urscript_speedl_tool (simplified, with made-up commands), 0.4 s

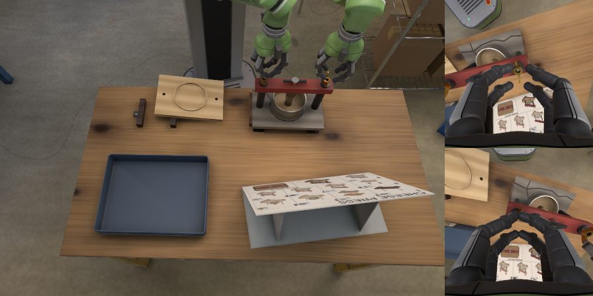R 121 728 592, 1 100 0, 97 0 24, 0, tips 18 -7 146, 18 7 146, -18 6 146, -18 -7 146. L 307 736 583, 0 100 0, 95 0 -31, 18, tips 18 18 146, 18 -17 147, -18 -17 147, -18 17 147. Base. Camera 1790, -2 91 42, 100 2 0

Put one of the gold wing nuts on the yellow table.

right: speedl(in_tool([0.000, 0.000, 0.000, 0.00, 0.00, 0.00]), a=5)
right: rq_move(255)
right: set_thumb([0.000, 0.000, 0.000])
right: set_index([0.000, -0.002, 0.000])
right: set_middle([0.000, -0.002, -0.001])
right: set_ring([0.000, 0.003, 0.000])
left: speedl(in_tool([-0.002, -0.003, 0.059, 0.00, 0.00, -0.32]), a=5)
left: rq_move(218)
left: set_thumb([0.000, 0.000, 0.000])
left: set_index([0.000, 0.000, 0.000])
left: set_middle([0.000, 0.000, 0.000])
left: set_ring([0.000, 0.000, 0.000])
set_base([0.000, 0.000, 0.000])
